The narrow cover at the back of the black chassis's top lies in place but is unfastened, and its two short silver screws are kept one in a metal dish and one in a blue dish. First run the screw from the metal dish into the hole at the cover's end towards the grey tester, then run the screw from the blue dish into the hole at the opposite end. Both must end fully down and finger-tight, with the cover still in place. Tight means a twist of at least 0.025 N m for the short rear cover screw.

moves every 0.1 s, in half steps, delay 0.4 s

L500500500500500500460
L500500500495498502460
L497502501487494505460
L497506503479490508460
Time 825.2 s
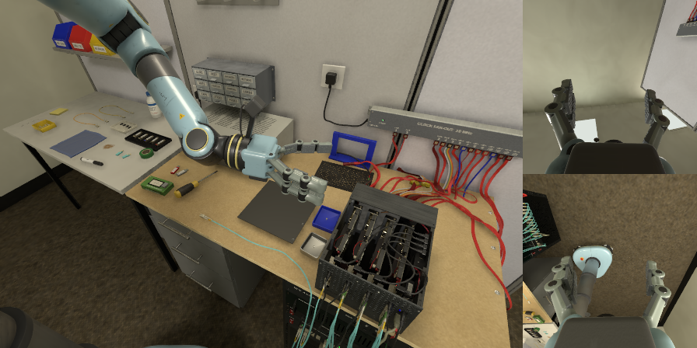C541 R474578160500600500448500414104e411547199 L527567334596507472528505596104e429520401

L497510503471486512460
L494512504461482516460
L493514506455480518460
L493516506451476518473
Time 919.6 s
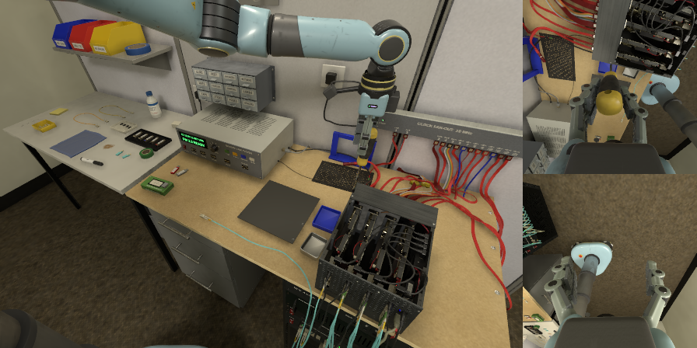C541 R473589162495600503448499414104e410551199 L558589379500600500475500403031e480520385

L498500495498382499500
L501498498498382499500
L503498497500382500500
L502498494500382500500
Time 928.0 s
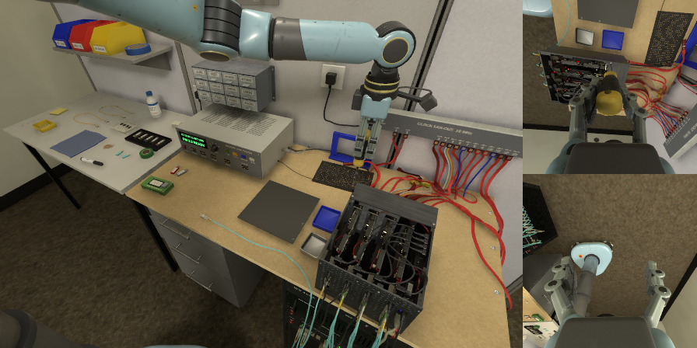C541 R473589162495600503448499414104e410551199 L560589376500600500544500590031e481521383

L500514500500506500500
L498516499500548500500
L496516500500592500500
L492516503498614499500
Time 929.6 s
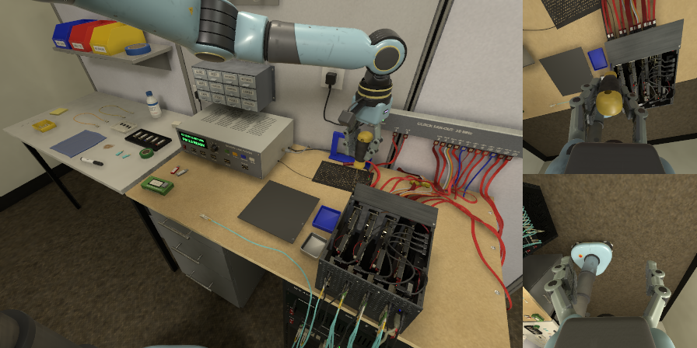C541 R472589161495600503448500414104e410551199 L558592378500600501556500417031e480522383

L501516503500620500500
L506516502499620502500
L504516500501620503500
L503516497502620501500
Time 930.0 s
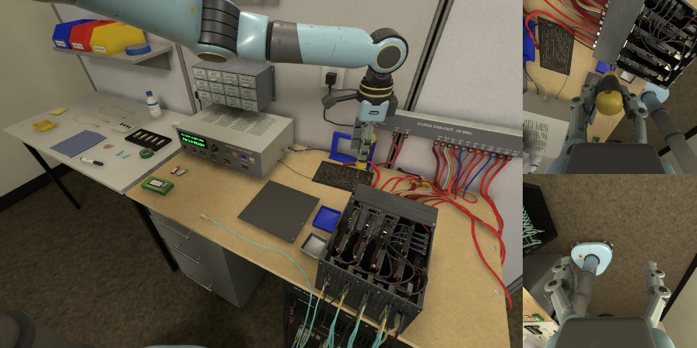C541 R472589161495600503448500414104e410551199 L558592379500600500472501404031e480522383

L502516496502620501500
L501516498500620500500
L500516496502620501500
L500516496502620501500
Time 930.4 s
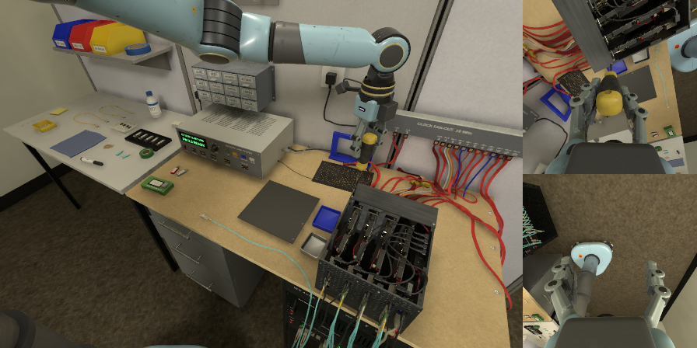C541 R472589161495600503448500414104e410551199 L560592379500600500408500460031e482522382

L502516496501620503500
L499516497501620503500
L495516496502612501500
L496516500500572500500
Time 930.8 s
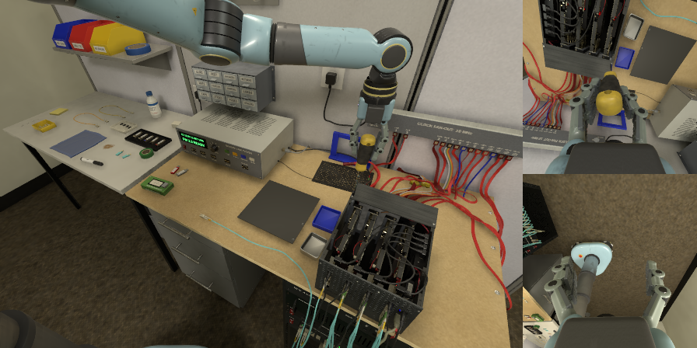C541 R472589161495600503448500414104e410551199 L561592378501600500411501545031e482523381

hold
hold
hold
L499504502
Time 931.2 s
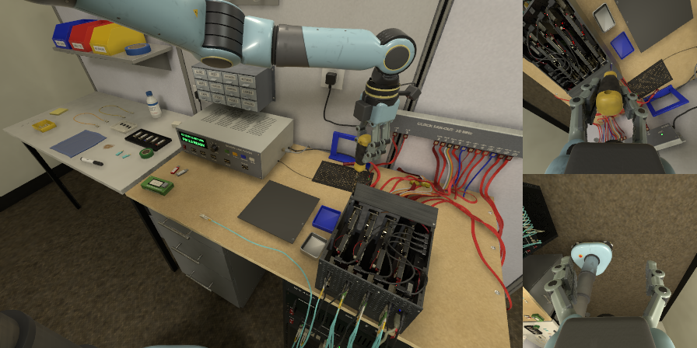C541 R472589161495600503448500414104e410551199 L561592377500600500475500597031e482524380

L497494501
L499482502
L499476502500494500500
L500482500500454500500
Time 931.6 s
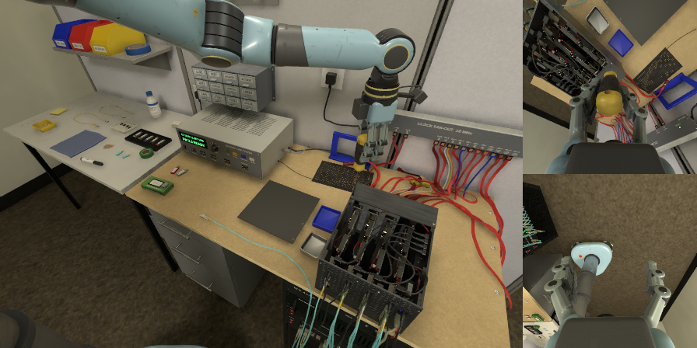C541 R472589161495600503448500414104e410551199 L561592377500600499487501599031e482523380

L502492501500412500500
L503498503498392499500
L502500501499390497500
L503498499499390497500
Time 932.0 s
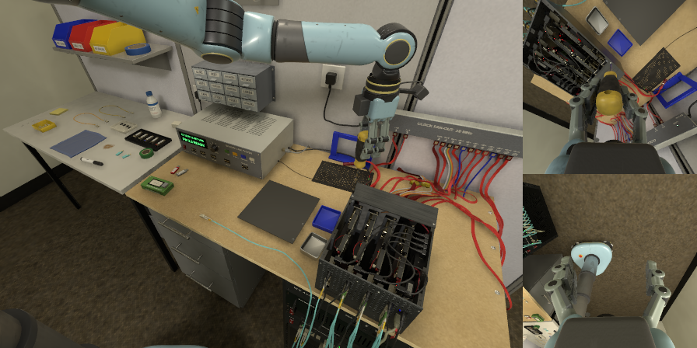C541 R473589162495600502448499414104e410551199 L561589377500600500485500599031e482522382

L504496495499388497500
L505496493497388497500
L508498492497388497500
L509498493494388498500
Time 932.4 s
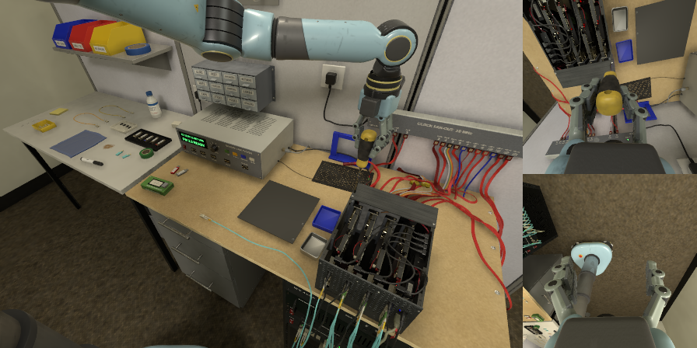C541 R473589162495600503448499414104e410551199 L561589377501600500423501564031e482521382

L507498488495388496500
L506498485495388496500
L506498485493390495500
L506498485492390494500
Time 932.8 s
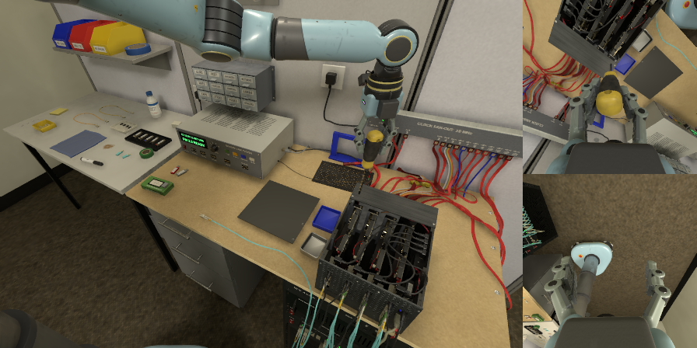C541 R473589162495600503448499414104e410551199 L563588376503600501401503487031e482522382

L509498484491388496500
L508498482491388496500
L510498482491388496500
L506498485489388495500
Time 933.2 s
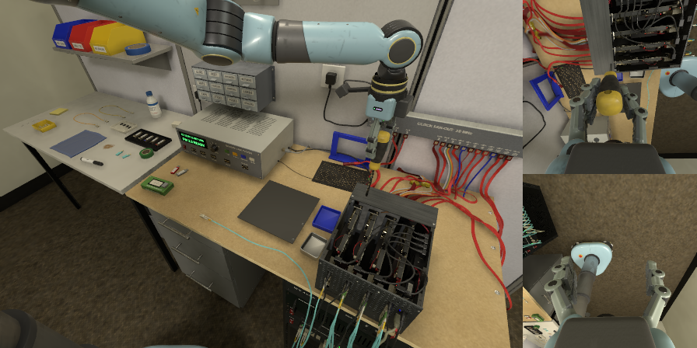C541 R473589161495600503448499414104e410551199 L564588374506600501443504418031e482523381

L506498485489388495500
L509498489488390497500
L509498489488390497500
L507498490488388497500
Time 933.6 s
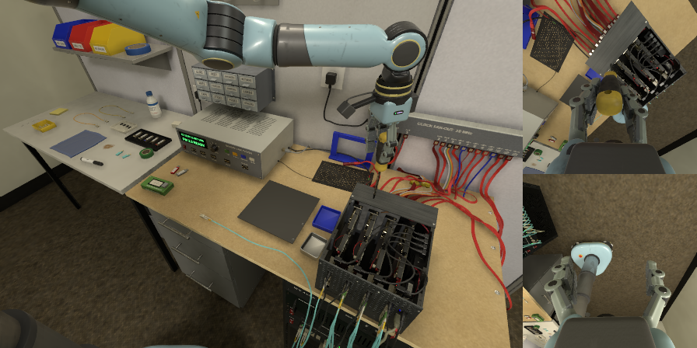C541 R473589162495600502448499414104e410551199 L566588370508600501511500401031e483524379

L503500493488396497500
L500498496493434497500
hold
L500498500500496500500
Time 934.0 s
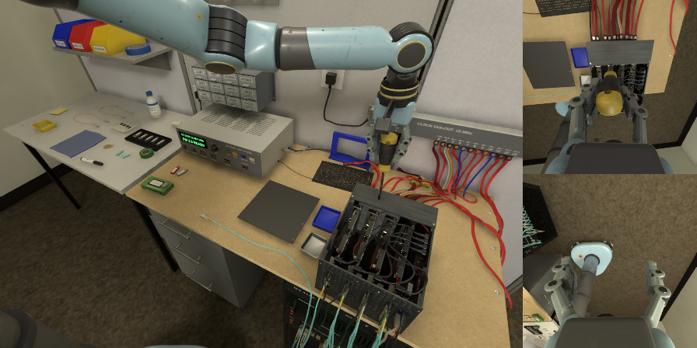C541 R473589162495600502448499414104e410551199 L568588367510599501586492450031e484526377

hold
hold
hold
R498502499
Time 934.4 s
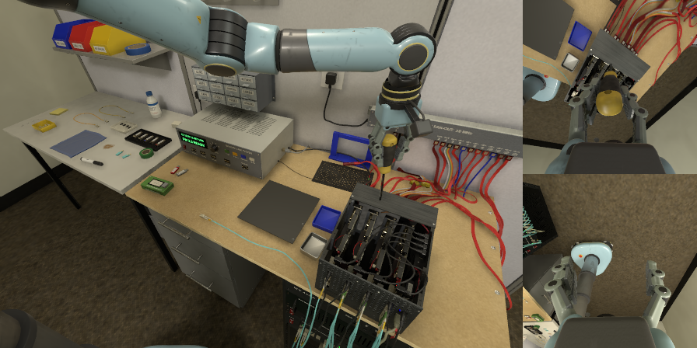C541 R473589162495600503448499414104e410551199 L569588366511599502599489498031e484526376

R498506499
R500510500e500512500 Le500506504
R500514500e502518501 Le501510509
R499516502e500522500 L497498501e501510509
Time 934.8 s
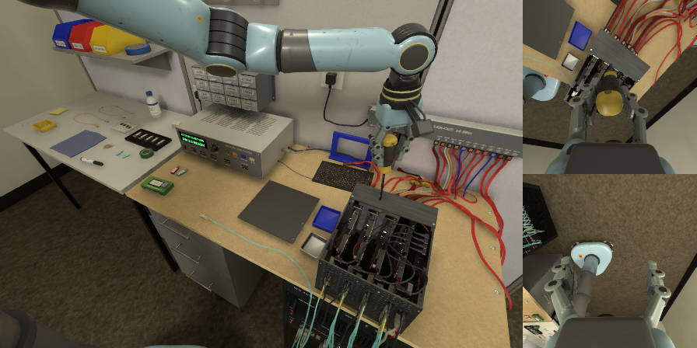C541 R473589162495600503448499414104e410551199 L569588366511599502599489498031e484526376

R500518500e500522500 Le502510510
R498526499e500526500 Le502514510
R498530499e500530500 Le502516510
R500532500e500534500 Le504516510
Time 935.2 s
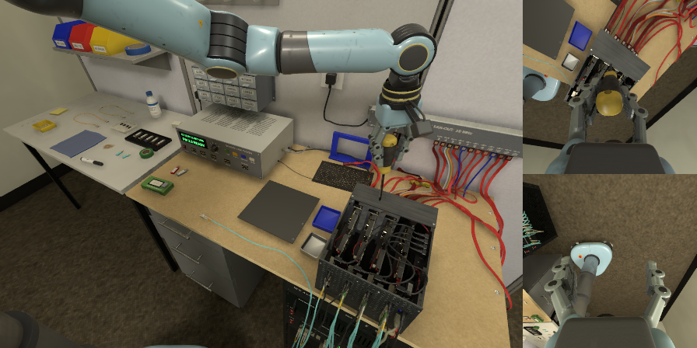C541 R473592161495600503448499414104e410553199 L569588366511599502599489498031e484527377

R500534500e500536500 L500496500e504518510
R499536502e500540500 Le503518512
R497538501e500542500 Le503520512
R498540499e500542500 L498498499e504520510
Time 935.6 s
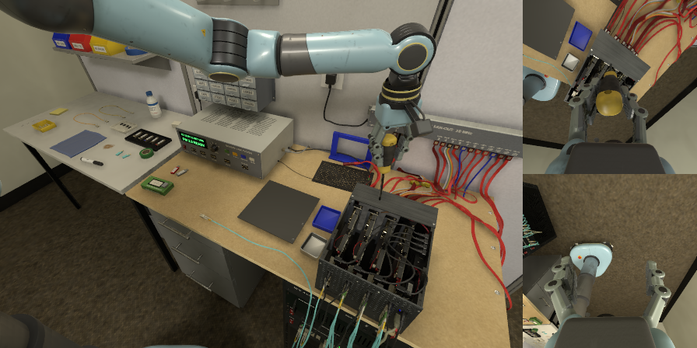C541 R473597161495600503448499414104e410558199 L569588366511599502599489498031e484530379

R498542499e500542500 Le504520510
R500544500e500542500 Le505520509
R500546500e500542500 Le505520509
R500544500e500542500 Le505520509
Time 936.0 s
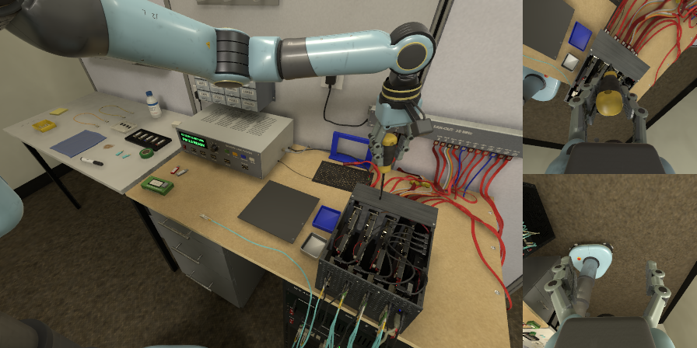C541 R473606162495600503448499414104e410566200 L569588366511599502599489498031e485534381

R500544500e500544500 Le506522507
R498544499e500544500 Le506522507
R498544499e500544500 Le506522507
R500542500e500544500 Le507522505
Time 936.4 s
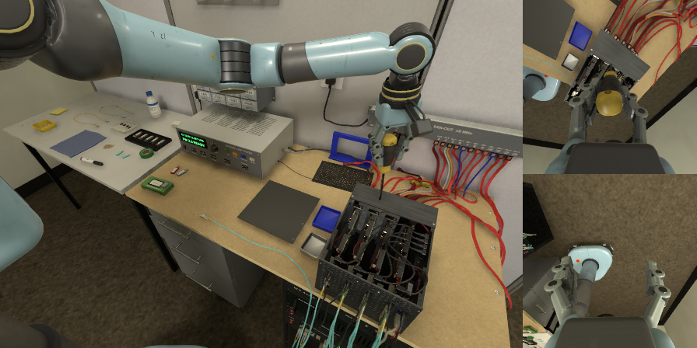C541 R473616162495600503448499414104e410575199 L569588366511599502599489498031e486539384

R500542500e500544500 Le507524505
R500538500e500544500 L497500501e507524503
R498536499e500544500 Le506524502
R498532499e503542499 Le508524501
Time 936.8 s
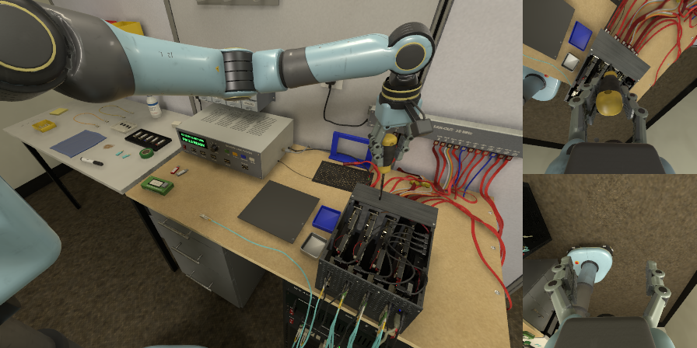C541 R473626161495600503448499414104e410585199 L569588366511599502599489498031e487543385

R500530500e503540499 Le507526499
R499528502e502532501 L500500500e507522499
R499524502e500526500 Le505518498
R498520499e500520500 Le505514498
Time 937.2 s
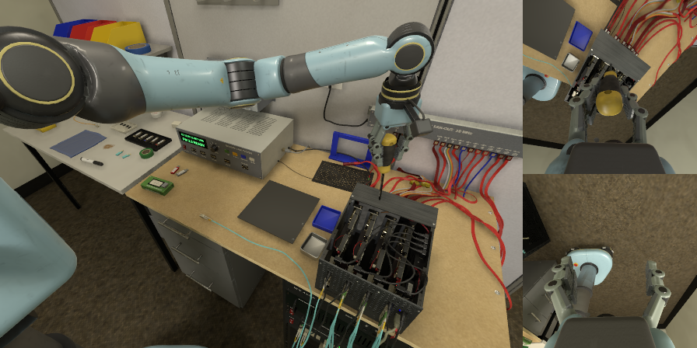C541 R473634161495600502448499414104e410594199 L569588366511599502599489498031e488548386

R498516499e500516500 Le503512499
R500512500e500512500
R500508500e500508500
hold
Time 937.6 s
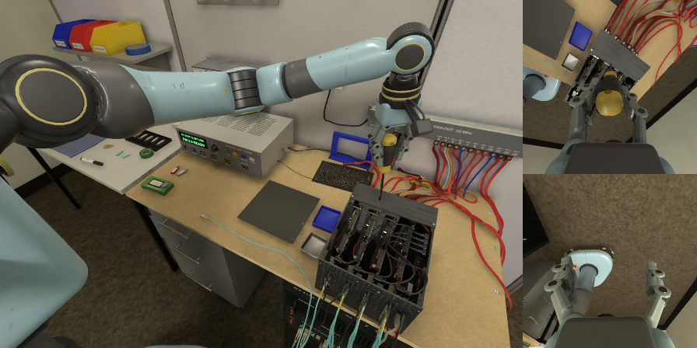C541 R473639162495600503448499414104e410602199 L569588366511599502599489498031e489553386

hold
L511500494496470500500
L527502483494440499500
L547502470494428499500
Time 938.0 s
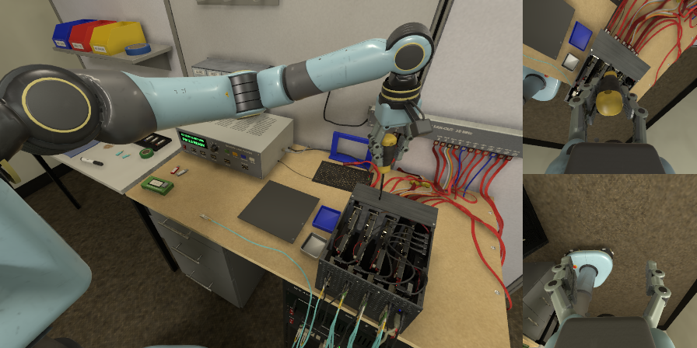C541 R473642161495600503448499414104e410604199 L569588366511599502599489498031e490555386

L565502460494428499500
L574500453493426497500
L580500449493426497500
L579500451494428498500
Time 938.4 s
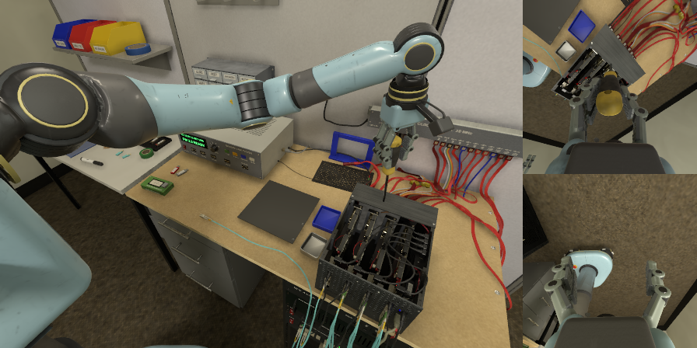C541 R473642162495600502448499414104e410604199 L573588364510599501596490526031e493559381

L571498456494428498500
L552498465495428496500
L533498479495432496500
L517498492497458497500
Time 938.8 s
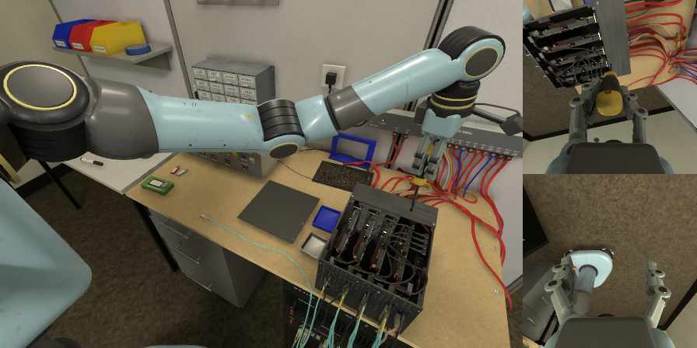C541 R473642161495600502448499414104e410604199 L589589355509600500569493572031e507561357

L505498498499484497500
hold
hold
hold
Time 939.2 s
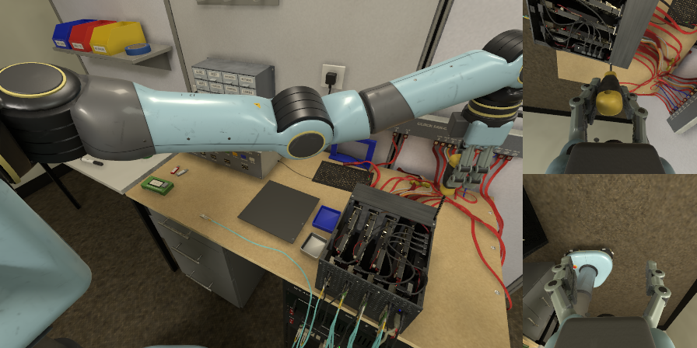C541 R473642161495600502448499414104e410604199 L599589348510599502526496596031e515549342

L497500501
L497504501
L497506501
L498504499
L498504499
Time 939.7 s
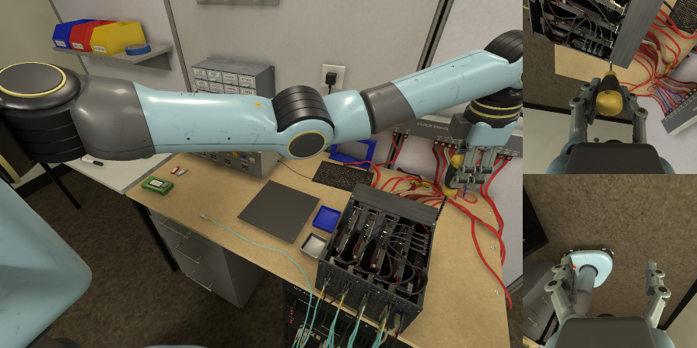C541 R473642161495600503448499414104e410604199 L599589348511599502523495597031e515549341

hold
L500502500
hold
L500502500
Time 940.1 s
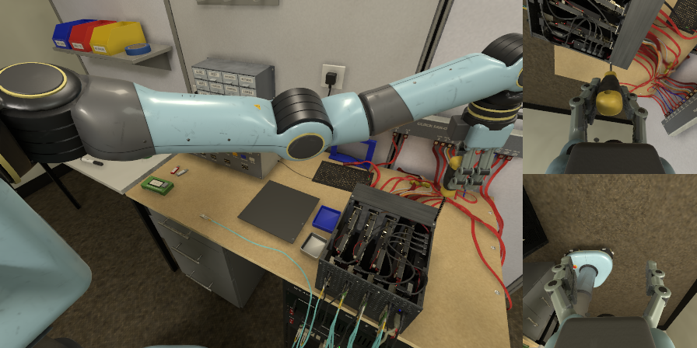C541 R473642161495600503448499414104e410604199 L599590348511599502523495597031e515550342

hold
L500502500
L500502500
hold
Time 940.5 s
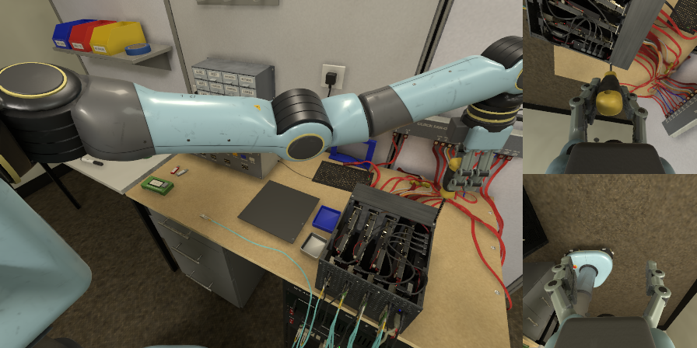C541 R473642161495600503448499414104e410604199 L599591348511599502523495597031e515550342

L497502501
L497502501
L500502500
L500498500
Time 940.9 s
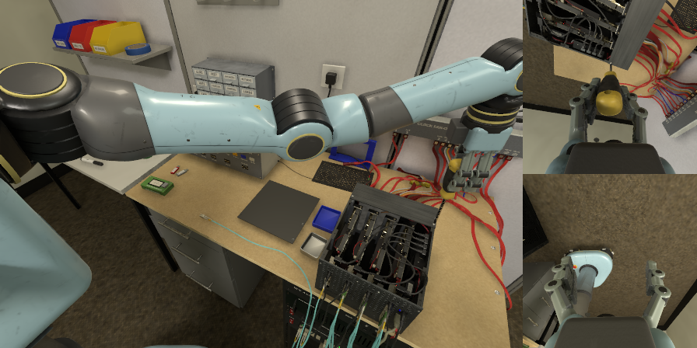C541 R473642161495600503448499414104e410604199 L599592348511599502524495597031e515550342

hold
hold
hold
hold
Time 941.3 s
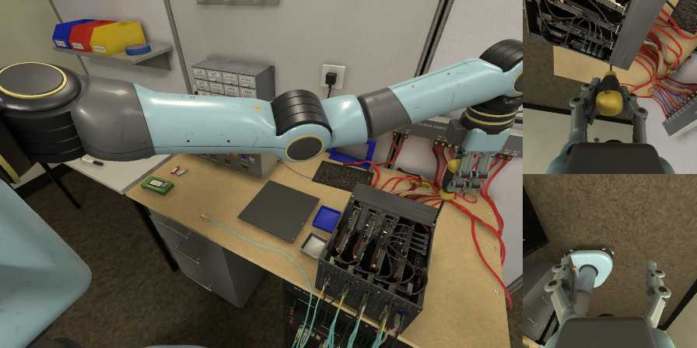C541 R473642161495600503448499414104e410604199 L599592348511599502524495597031e515550342

hold
L498498499
L498496499
L498498499
L500502500
L500506500
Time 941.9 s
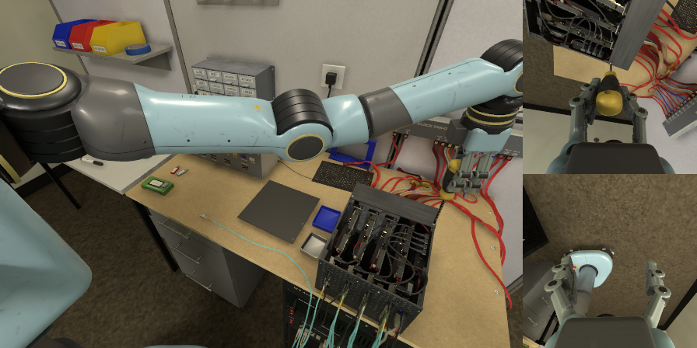C541 R473642161495600503448499414104e410604199 L599592348511599502524495597031e515550342

L500510500500508500500
L500510500504548502500
L496512498510592502500
L494512498513614501500
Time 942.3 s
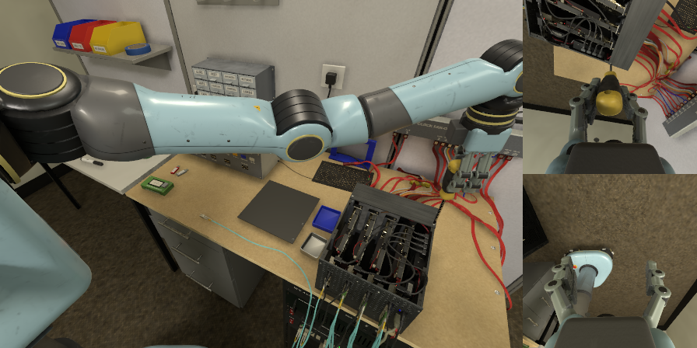C541 R473642161495600503448499414104e410604199 L599592348511599502523495597031e515550342

L497512497514618504500
L496512498514620504500
L495512502512620503500
L494512504512620503500
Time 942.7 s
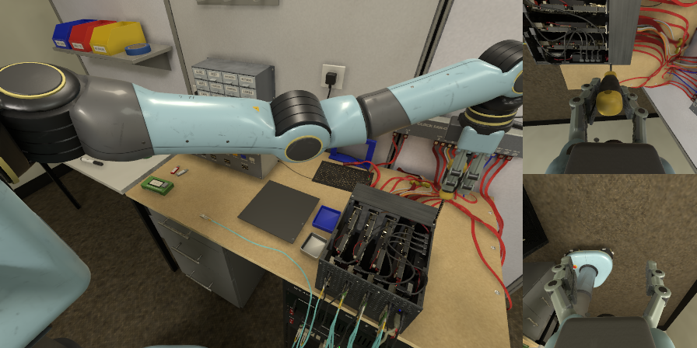C541 R472642161495600503448500414104e410604199 L598592348511599502563491577031e515551342

L495510507512620503500
L494512504514618502500
L496510505514618502500
L499510506514620504500
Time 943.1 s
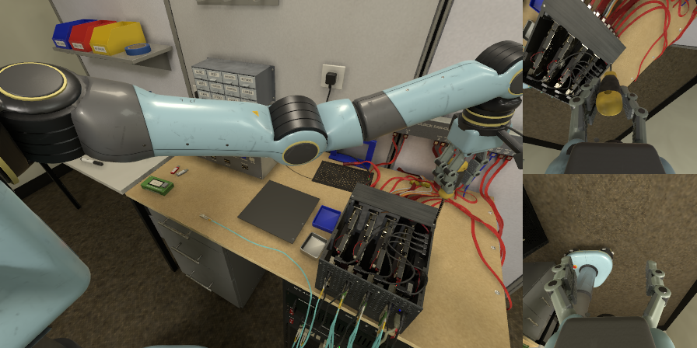C541 R472642161495600503448500414104e410604199 L597592348511599502599489500031e514553343

L501510507514620504500
L504510506514618504500
L504510506514618504500
L503510503514620502500
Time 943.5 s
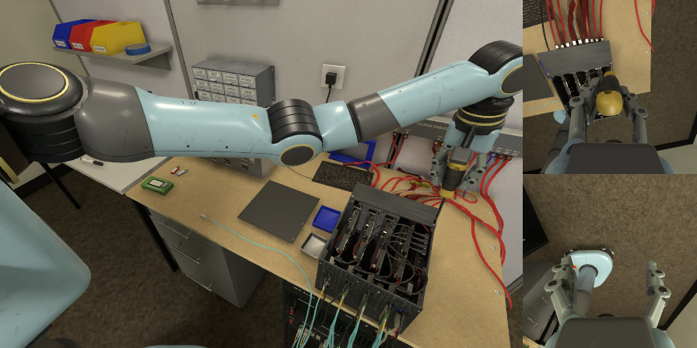C541 R472642161495600503448500414104e410604199 L596592349511599502564494423031e513556345

L504510502514620502500
L507510505512620503500
L507510505512620503500
L507510499514620504500
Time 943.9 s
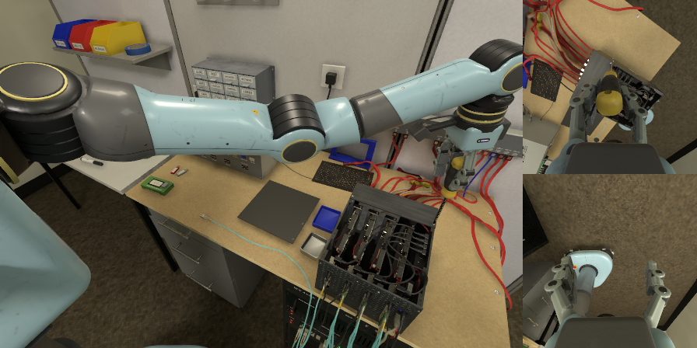C541 R472642161495600503448500414104e410604199 L597592350511599502483504402031e513554345

L507510499514618504500
L506510496514618504500
L506510496514620504500
L505510493514620504500
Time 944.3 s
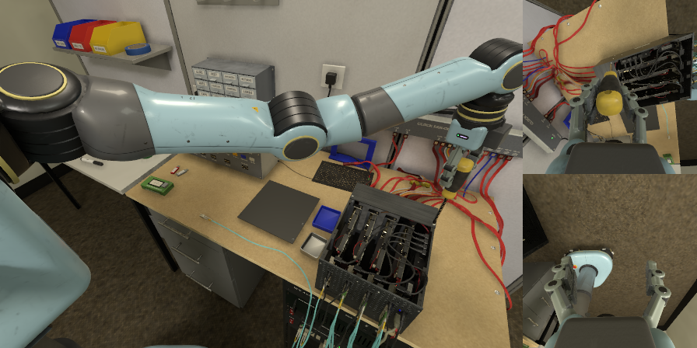C541 R472642161495600503448500414104e410604199 L598592351511599502413511451031e514552345

L503510493514620504500
L502510496512620503500
L500510496512610503500
L500510496508570501500
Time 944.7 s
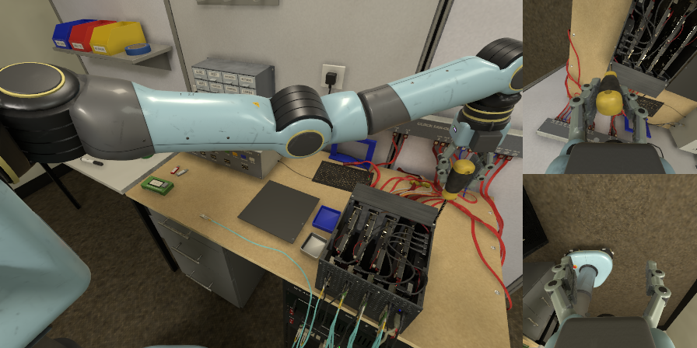C541 R472642161495600503448499414104e410604199 L599592350511599502407509536031e515549343

hold
L499510502500506500500
L499510502
hold
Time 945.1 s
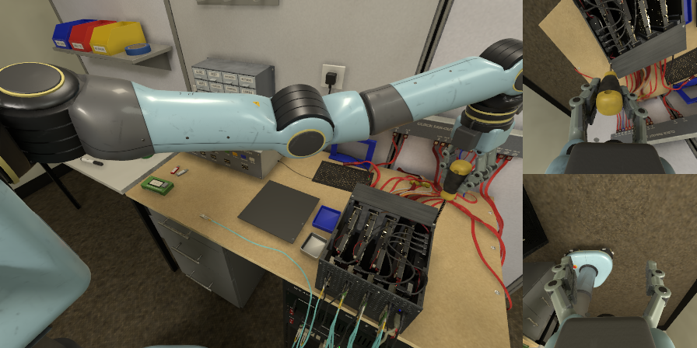C541 R472642161495600503448500414104e410604199 L599592349511599502462502592031e515549342

hold
L500502500
L500492500499492502500
L497484503494452499500
